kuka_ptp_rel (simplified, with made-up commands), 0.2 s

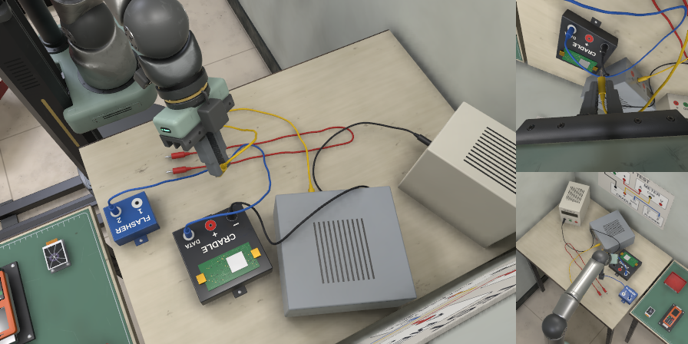R joints 66 5 -12 96 0 49 -23, 152 -532 178, 9 -49 -87, 84 51 -20, 11. Torso joints 278. Base. Camera 80 -816 757, 19 38 -90, 91 -42 1

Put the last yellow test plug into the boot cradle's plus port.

PTP_REL {A1 3.06, A2 -0.96, A3 -1.55, A4 8.00, A5 10.07, A6 -14.18, A7 -1.67}
GRIP(0.3)
